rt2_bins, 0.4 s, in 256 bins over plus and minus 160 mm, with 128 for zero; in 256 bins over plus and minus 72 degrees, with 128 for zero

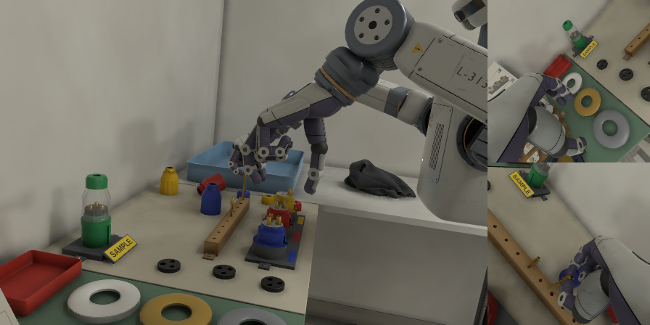R 556 -84 905, 6 2 -100, 94 33 6, 0, tips 18 35 105, 19 55 108, 6 44 68, -10 40 60, -21 40 55. L 415 386 1033, 0 0 -100, -97 26 0, 60, tips 15 -9 125, 24 -84 126, 6 -84 126, -10 -40 66, -22 -39 59. Camera 374 938 1171, 17 -96 -21, -98 -20 9

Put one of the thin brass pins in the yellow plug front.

0 87 85 152 128 128 128 255 128 128 128 128 128 128 128 128 126 128 129 126 128 129 127 128 128 128 128 128 128 97 128 128 128 128 128 128 128 128 128 128 128 128 128 128 128
